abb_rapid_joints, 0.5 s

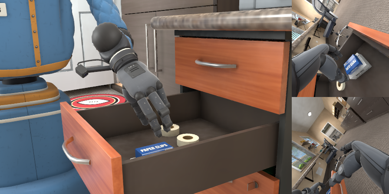R joints -10 11 -7 126 21 -7 76, 511 -162 253, 63 78 -1, 78 -63 -3, 96, tips 17 -13 122, 29 106 124, 6 107 125, -18 107 121. L joints 48 11 -32 81 -10 -71 24, 710 209 119, 8 33 -94, -100 3 -8, 66, tips 16 -6 124, 27 -88 125, 6 -88 125, -13 -40 67. Torso joints 117. Camera 1250 -69 331, -87 43 -25, 45 89 -4
T_ROB_R: MoveAbsJ [-10.2,11.0,-7.4,126.0,21.1,-6.7,75.8], vmax, fine, tool0;
T_ROB_R: g_MoveTo 96.0;
T_ROB_R: Set_thumb [16.8,-12.7,121.9];
T_ROB_R: Set_index [29.1,105.9,123.5];
T_ROB_R: Set_middle [5.6,107.0,124.6];
T_ROB_R: Set_ring [-18.0,106.8,121.1];
T_ROB_L: MoveAbsJ [48.5,11.3,-31.5,81.1,-10.5,-71.1,24.1], vmax, fine, tool0;
T_ROB_L: g_MoveTo 66.0;
T_ROB_L: Set_thumb [16.5,-5.6,123.7];
T_ROB_L: Set_index [27.3,-88.0,124.7];
T_ROB_L: Set_middle [5.6,-88.2,124.7];
T_ROB_L: Set_ring [-13.1,-40.3,66.6];
Set_torso [116.9];

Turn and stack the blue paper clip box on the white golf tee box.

T_ROB_R: MoveAbsJ [-10.1,11.0,-7.4,125.9,21.0,-6.7,75.8], vmax, fine, tool0;
T_ROB_L: MoveAbsJ [34.9,19.4,-25.0,110.3,-5.3,-72.2,23.7], vmax, fine, tool0;
T_ROB_L: g_MoveTo 66.2;
T_ROB_L: Set_thumb [16.3,-5.7,123.7];
T_ROB_L: Set_index [27.7,-88.1,124.7];
T_ROB_L: Set_middle [5.6,-88.3,124.7];
T_ROB_L: Set_ring [-13.3,-40.3,66.3];
